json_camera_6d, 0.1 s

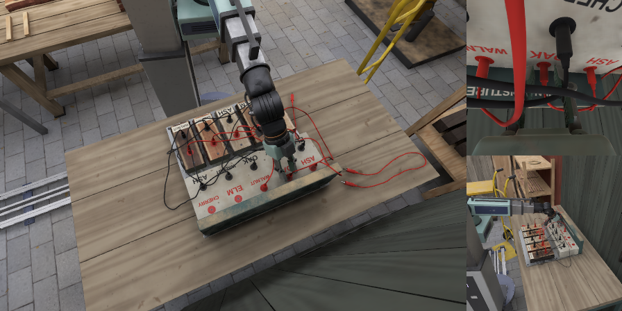R 167 51 727, 36 75 56, 79 -56 24, 30. Base. Camera 1606, -1 -41 -91
{"arm": {"position": [0.167, 0.051, 0.727], "rotation": [-0.495, -0.358, 0.792, 0.792, -0.560, 0.242], "gripper": 0.030}, "base": [0.000, 0.000, 0.000]}

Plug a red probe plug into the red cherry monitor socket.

{"arm": {"position": [0.166, 0.045, 0.722], "rotation": [-0.496, -0.375, 0.784, 0.798, -0.553, 0.240], "gripper": 0.030}, "base": [0.000, 0.000, 0.000]}
